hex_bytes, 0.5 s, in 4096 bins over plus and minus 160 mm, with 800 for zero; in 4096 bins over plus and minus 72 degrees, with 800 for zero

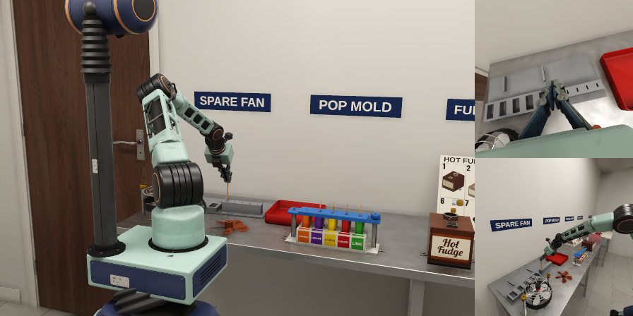R -39 469 1866, 19 77 61, 96 0 -30, 1. Base. Camera 615, 0 20 98, 100 0 0

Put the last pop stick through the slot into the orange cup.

92091A5DC800800800FFF800800800
